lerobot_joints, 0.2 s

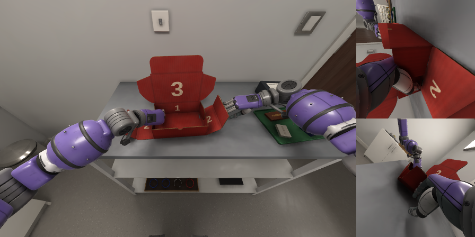R joints 81 50 -50 65 125 -77 -98, 556 -233 43, 18 39 -91, -7 92 38, 30, tips 15 24 125, 21 69 125, 4 69 125, -12 70 122. L joints 63 44 -51 112 34 -43 -47, 572 105 20, 78 13 -61, -9 99 9, 0, tips 14 -40 124, 21 -52 125, 3 -51 124, -12 -50 120. Torso joints 385. Base. Head 0 48. Camera 177 -1 443, 67 0 -74, 0 -100 0
{"right_j1.pos": 81.4, "right_j2.pos": 49.9, "right_j3.pos": -50.4, "right_j4.pos": 65.4, "right_j5.pos": 125.2, "right_j6.pos": -76.5, "right_j7.pos": -97.7, "right_grip.pos": 31, "right_thumb_x.pos": 15.2, "right_thumb_y.pos": 24.3, "right_thumb_z.pos": 124.7, "right_index_x.pos": 20.7, "right_index_y.pos": 69.3, "right_index_z.pos": 125.4, "right_middle_x.pos": 4.1, "right_middle_y.pos": 68.9, "right_middle_z.pos": 125.5, "right_ring_x.pos": -12.1, "right_ring_y.pos": 69.8, "right_ring_z.pos": 121.7, "left_j1.pos": 63.3, "left_j2.pos": 44.1, "left_j3.pos": -50.7, "left_j4.pos": 111.9, "left_j5.pos": 34.0, "left_j6.pos": -43.0, "left_j7.pos": -46.7, "left_grip.pos": 0, "left_thumb_x.pos": 14.1, "left_thumb_y.pos": -39.8, "left_thumb_z.pos": 123.6, "left_index_x.pos": 20.7, "left_index_y.pos": -52.4, "left_index_z.pos": 125.0, "left_middle_x.pos": 3.4, "left_middle_y.pos": -50.8, "left_middle_z.pos": 123.6, "left_ring_x.pos": -11.9, "left_ring_y.pos": -49.9, "left_ring_z.pos": 119.9, "t1.pos": 385.3, "forward.pos": 0.0, "left.pos": 0.0, "turn_left.pos": 0.0, "pan.pos": 0.0, "tilt.pos": 48.1}

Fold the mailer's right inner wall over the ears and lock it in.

{"right_j1.pos": 81.5, "right_j2.pos": 49.6, "right_j3.pos": -50.3, "right_j4.pos": 65.0, "right_j5.pos": 125.1, "right_j6.pos": -76.7, "right_j7.pos": -97.8, "right_grip.pos": 31, "right_thumb_x.pos": 15.4, "right_thumb_y.pos": 24.4, "right_thumb_z.pos": 124.8, "right_index_x.pos": 20.7, "right_index_y.pos": 68.9, "right_index_z.pos": 125.5, "right_middle_x.pos": 4.1, "right_middle_y.pos": 68.6, "right_middle_z.pos": 125.5, "right_ring_x.pos": -12.1, "right_ring_y.pos": 69.8, "right_ring_z.pos": 121.7, "left_j1.pos": 61.7, "left_j2.pos": 44.0, "left_j3.pos": -51.3, "left_j4.pos": 110.5, "left_j5.pos": 32.1, "left_j6.pos": -40.8, "left_j7.pos": -47.4, "left_grip.pos": 0, "left_thumb_x.pos": 20.1, "left_thumb_y.pos": -73.0, "left_thumb_z.pos": 105.6, "left_index_x.pos": 19.7, "left_index_y.pos": -32.8, "left_index_z.pos": 115.1, "left_middle_x.pos": 4.4, "left_middle_y.pos": -44.2, "left_middle_z.pos": 119.9, "left_ring_x.pos": -11.9, "left_ring_y.pos": -49.6, "left_ring_z.pos": 119.8, "t1.pos": 384.7, "forward.pos": -0.1, "left.pos": 0.0, "turn_left.pos": 0.0, "pan.pos": 0.0, "tilt.pos": 48.1}
